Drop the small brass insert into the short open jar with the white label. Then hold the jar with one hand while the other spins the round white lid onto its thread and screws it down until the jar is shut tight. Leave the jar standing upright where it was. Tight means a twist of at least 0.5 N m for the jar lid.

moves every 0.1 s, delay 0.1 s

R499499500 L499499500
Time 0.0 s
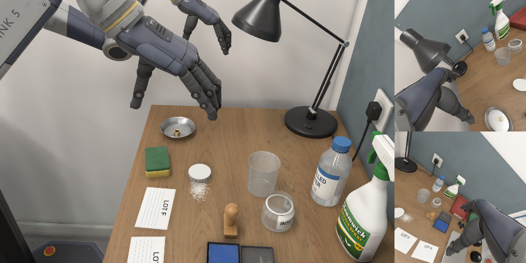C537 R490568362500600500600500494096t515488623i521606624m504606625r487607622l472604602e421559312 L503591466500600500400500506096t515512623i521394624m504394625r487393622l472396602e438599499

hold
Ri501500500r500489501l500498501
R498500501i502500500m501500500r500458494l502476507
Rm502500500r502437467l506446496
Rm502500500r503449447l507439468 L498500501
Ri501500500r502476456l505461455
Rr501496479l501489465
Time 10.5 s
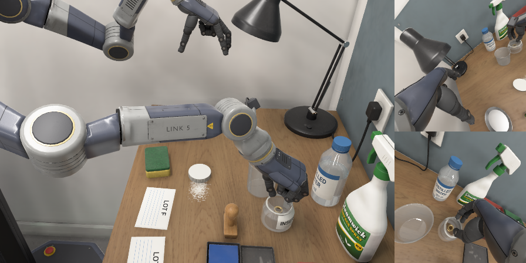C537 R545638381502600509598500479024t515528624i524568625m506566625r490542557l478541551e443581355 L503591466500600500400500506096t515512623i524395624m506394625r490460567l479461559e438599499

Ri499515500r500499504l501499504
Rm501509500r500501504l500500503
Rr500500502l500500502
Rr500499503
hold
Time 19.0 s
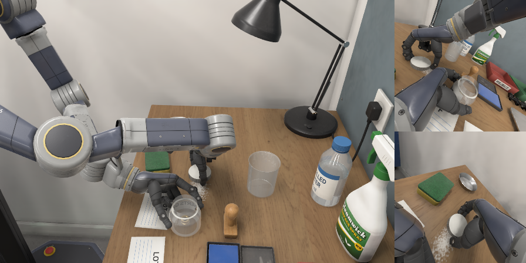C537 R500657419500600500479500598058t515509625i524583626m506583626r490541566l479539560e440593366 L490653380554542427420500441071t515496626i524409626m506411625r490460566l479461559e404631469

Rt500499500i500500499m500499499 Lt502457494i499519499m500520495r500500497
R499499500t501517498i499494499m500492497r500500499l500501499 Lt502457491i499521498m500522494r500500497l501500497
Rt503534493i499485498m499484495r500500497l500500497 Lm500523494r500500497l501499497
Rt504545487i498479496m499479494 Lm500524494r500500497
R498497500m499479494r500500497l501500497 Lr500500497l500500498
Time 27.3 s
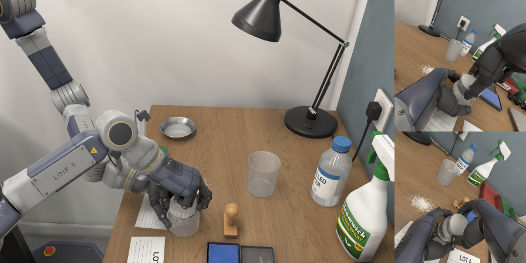C537 R491642378501600500600499491053t513513624i524580625m507582625r490541557l478541552e406617333 L490653379554542427420500440064t515493625i524414626m506415625r490457556l478459551e404631469

R498500500t507538489i498481496m499478494r499501499
R498499500499501501500t508539489i497480496r500502499
Rt509539489
hold
Rt505521497i498490499m500488498
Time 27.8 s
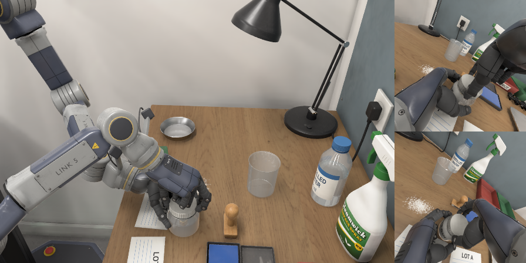C537 R491642378501600500599499486052t512513624i525580625m506582625r490543556l478542551e407617334 L490653379554542427420500441064t515493625i524414626m507415625r490457556l478459551e404631469

R499500500500500501500t499500500i501500500m500499500r500499500
R498500500500498501500t500499500i500501500m500501500
R498499500500497501500t500498500i500503500m500503500e502496495
R498499500500491501500t500497500i500503500m500503500
R499499500500481501500t501491499i499507500m500507500r500499502l500499501
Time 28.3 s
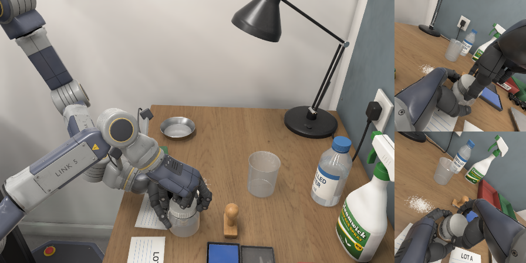C537 R491642378500600500600500491058t512511624i525583625m507585625r490542556l478542551e407617333 L490653379554542427420500440064t515493625i524414626m506415625r490457556l478459551e404631469

R499500501500472500500t502493500i499508500m500507500r500498506l501497503 Lt504459492m499523493
R499500501500463500500t502497500i499504500m500503500r500500505l500499504
R499499500500458500500i499500500m500498500r500499503l500499503
R499499500500457500500t501502500i499498500r500500502l500501504
R499499500500457500500r500500502l501499504
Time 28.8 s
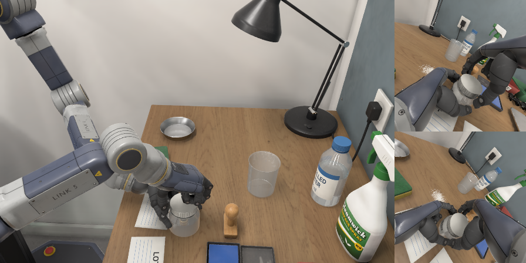C537 R491642378499600499585501552070t514504624i524589626m507589625r490541561l478540555e405612326 L490653379554542428420500440064t516493625i523413626m506416625r490457556l478459551e405631469

R500499501501457500500t501501500i500499500r500500502l501499504e520479495
R499498502501460500500r500500502
R499498502501467499500r500500502
R499499502501478500500t500509500i500492500m500492500r500500503
R499499501500490500500t500513500i500489500m500488500
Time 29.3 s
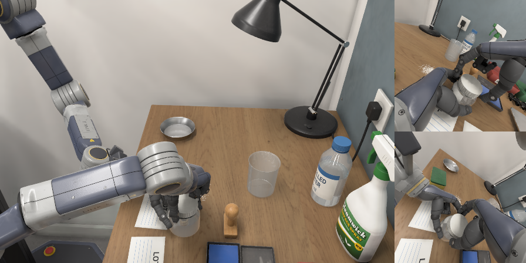C537 R491642378500600500531499595067t515506624i524588626m507588625r490541565l479539559e415603324 L490653379554542428420500440064t517493625i523413626m506416625r490457556l478459551e405631469

R499499501499503500500t500512500i500489500m500488500 Lt501459492
R498499501499517500500t501507500i500499500m499497499r500500499
R498500500500529500500t503525496i499492499m499490497r500500497l500501498e481510493
R499500500500539500500t507541489i498484497m499482494l501500497
R499499501500540500500t508543487i497479496m499480494r500500497l501500497
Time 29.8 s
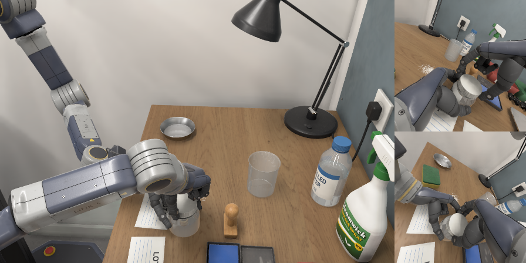C537 R491642378499600500555500584053t511513624i525581626m506582625r490541564l479539558e412604323 L490653379554542427420500440064t514493625i524414626m506415625r490457556l478459551e404631469

R500498502500534499500t512545486i497476495m499476493r500500497l501500498
R500498502500524499500t516544486i496477495m498475493r500500497l500500498
Rt519544486r500500497l500500498
R500499500499504500500t521541488i495481496m498478494r500500497l500500498
Rt521537490i496483497m498481495l500501498 Lt506460493m499524493
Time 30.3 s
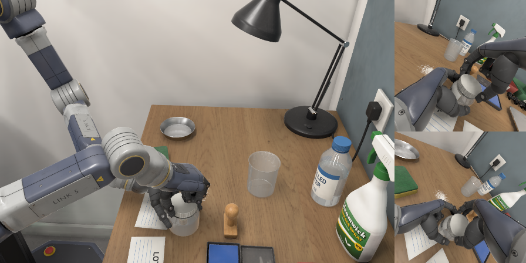C537 R491642378500600501584499554051t505514624i526579625m507581625r490540560l479539554e405610324 L490653379553542426419500442063t513492625i524414626m506415625r490457556l478459551e404631469

Rt522533492i496485498m498483496r500501497l500501498
Rt521529494i496488498m498485497l500501498 Lt503479499i499508500m499513498
R499498500500503500500t520528494m498486497 Lt499500500i499500500m500501500
Rt518527494m498487497r499501499l500501499 Lt500502500i500498500m500499500
Rt511532492i497483497m499486496 Lt501502500i500497500m500498499
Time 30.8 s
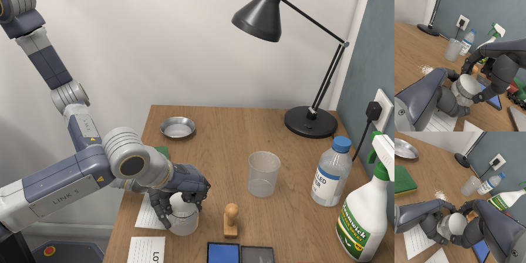C537 R491642378500600500584500553052t519513625i524581625m506580625r491541557l479541552e405610324 L490653379553542427419500441067t511495625i524414626m507413626r490457556l478459551e404631469

Rt501541488i498476496m500483495r499501499 Lt501503500i500495500m500497499
Rt496545486i498473495m501482495r500501499 Lt501508500i500491500m500491500r500501502l500501501
Rt494545486 Lt502508500i500492500m500490501r500500504l500501504
Rt493544486 Li500494499r500502506l500501503
Rt494544486i499474495 Lt502503500r500501503l501501506
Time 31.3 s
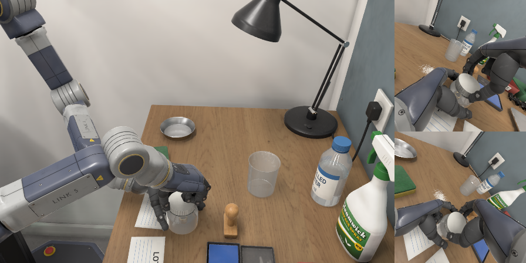C537 R491642378500600500585500552051t525514624i522582625m505578625r490542556l478541551e405610324 L490653379554542427420500440085t514503625i524404626m507403626r490457559l478460554e404631469

Rt495542487i499476496m501483495 Lr500503504
R499493501t496540488i499477496m501483495 L496497505t501505499i500495500m500496499r500502503
R499481501t496537489i499479496m501484495 L490492513t500504499r500501503l500500502
R503471502t498535491i499479497m501484496e515484494 L484488521r500500502
R510467503499502501500t499534491i499480497e522478495 L479485527
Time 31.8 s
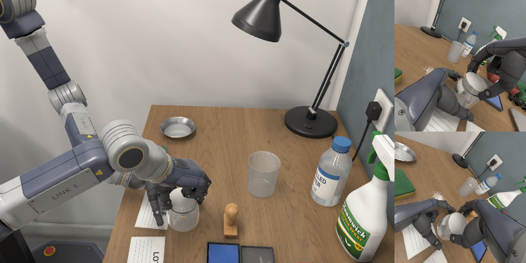C537 R491637378500600500585500552052t516514625i523582625m505580625r490543556l478541551e406609323 L488651383554543428420500440095t515508624i524397625m507398625r490460564l479460559e402632471

R521464503499506501500i498481497m501484496e531474502 L478483530r500499501
R534462504499509501500t501533492e538469508 L479482530
R543463504499511501500e542465515 L482485526
R549465504499514500500e540464521 L486488519
R552471504499516500500e537466528 L491493512
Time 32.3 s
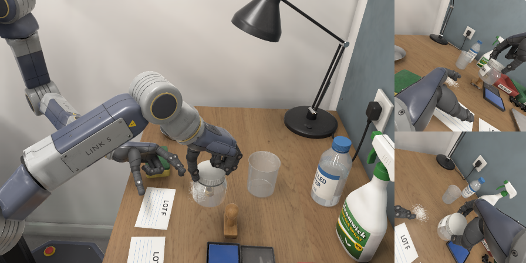C537 R509617379498600499592503539052t514513624i524581625m506580626r490543556l478541551e424593325 L477643398554543428420500440096t515509624i524398625m507398625r490460566l479460559e380636478

R554477504500519499500t503535491i498481497e535467534 L496497505
R554485503500520498500t503536490i498480497m500483495e530469538
R552492502500520497500t503537490m500482495
R544499502500518497500t504538489i497479496r500501500
R530507501499513498500
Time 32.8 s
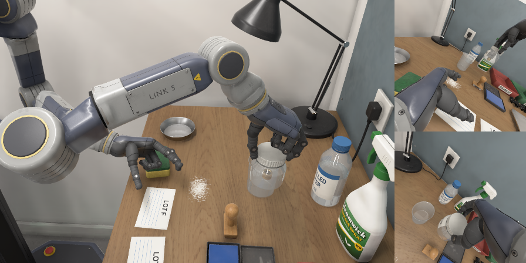C537 R538609381498600501600502504052t514514624i524581625m506580626r490543556l478541551e442575345 L476642400554542428420500440096t515509624i524398625m507398625r490459566l479460559e375635478

R516513500499508498500
R506517498
R501520498
R499521499
R498520500
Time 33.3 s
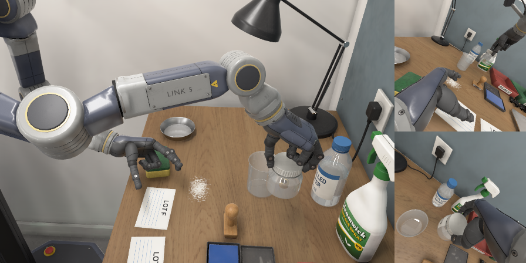C537 R545617382500600500600500494052t514514624i524581625m506580626r490543556l478541551e445573356 L475642400554542427420500440096t515509624i524398625m507398625r490459566l479460559e375635478

R498519500
R498520500
R498519500
R498519500
R498519500
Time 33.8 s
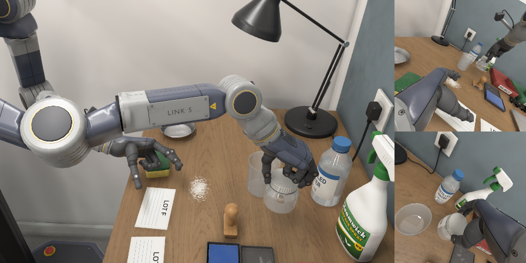C537 R545628381500600500600500494052t514514624i524581625m506580626r490543556l478541551e444579357 L476642400554542427420500440096t515509624i524398625m507398625r490459566l479460559e375635478

R498519500
R499518500
R498518501
R498517501
R498512500t502522497i499488499m500490498
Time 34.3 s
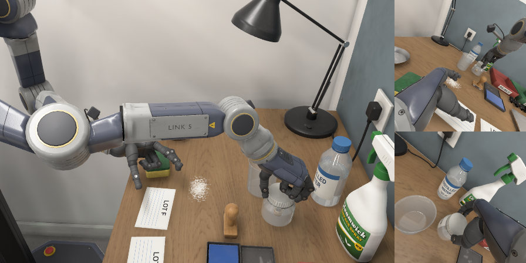C537 R545640381500600500600500494052t514514624i524581625m506580626r490543556l478541551e443583360 L476642400554542427420500440096t515509624i524398625m507398625r490459566l479460559e375635478

R498506501t500502500i500499500m500499500
Rt500499500i500501500m500501500
R498499500t500498500i500503500m500503500
Rt500498500i500504500m500504500
Rt500492499i500507500m500507500r500499502l500499501
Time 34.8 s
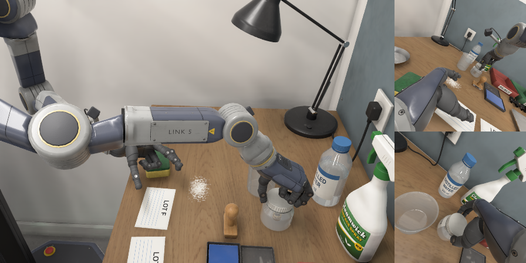C537 R545642381500600500600500494058t514510625i524584625m506583626r490543556l478541551e443584361 L476642400554542427420500440096t515509624i524398625m507398625r490459566l479460559e375635478

Rt501490500i500509500m500509500r500498503l500499503
Rt501494500i500505500m500505500r500497505
Ri500501500r500499506l501499505
Rt500501500r500500504
R497499500r500501503l500500503
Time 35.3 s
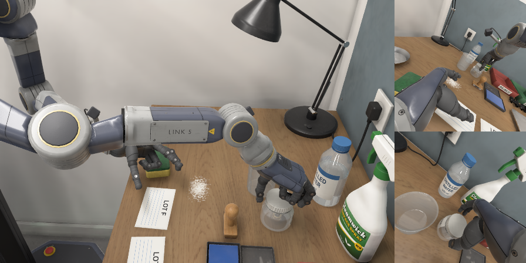C537 R545642381500600500600500494074t515502624i524591626m506591626r490541562l478540556e443584361 L476642400554542427420500440096t515509624i524398625m507398625r490459566l479460559e375635478

Rt500501500r500500502l500500502
Rl500500502
Rr500499501
R498497500t500498500i500502500m500502500r500499501
R498487500
R499473499r500500501e503488493
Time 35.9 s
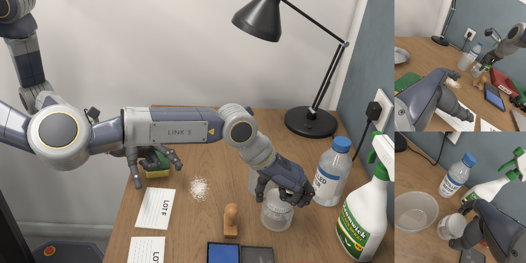C537 R545642381500600500600500494073t515503624i524591626m506591626r490540565l478540559e443584361 L476642400554542427420500440096t515509624i524398625m507398625r490459566l479460559e375635478

R500462496
R501456493
R502461493
R501471494
R500484497
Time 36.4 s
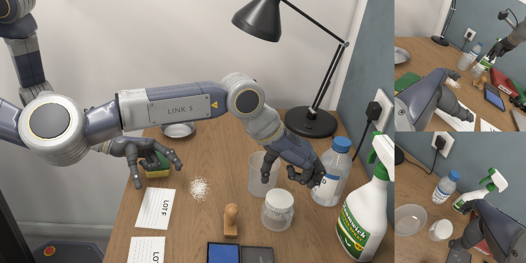C537 R546623379500600500600500494076t515501624i524593626m506592626r490540566l478540559e445576356 L475642400554542427420500440096t515509624i524398625m507398625r490459566l479460559e375635478

hold
R498499501
hold
hold
hold
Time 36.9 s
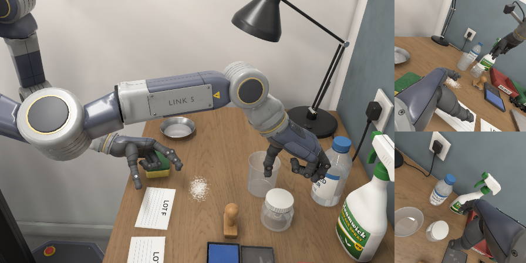C537 R547619378500600500600500494076t515501624i524593626m506592626r490540566l478540559e445574356 L476642400554542427420500440096t515509624i524398625m507398625r490459566l479460559e375635478

hold
hold
hold
hold
hold
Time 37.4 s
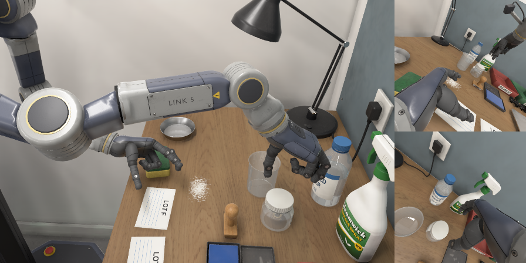C537 R547619378500600500600500494076t515501624i524593626m506592626r490540566l478540559e445574356 L476642400554542427420500440096t515509624i524398625m507398625r490459566l479460559e375635478

done
